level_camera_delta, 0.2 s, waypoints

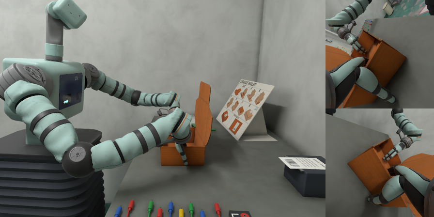R 81 341 742, 26 96 6, 3 -7 100, 50, tips 13 11 105, 17 73 105, 4 74 105. L 70 353 960, 21 98 1, 2 -2 100, 79, tips 12 6 104, 18 -86 105, 3 -85 105. Base. Camera 368, 0 20 98, 100 0 0

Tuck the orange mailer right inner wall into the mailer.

R501501498508498500493t500503500i500493500m500497500 L501508502504500500485t500500500i502514502m500500500 B500500500
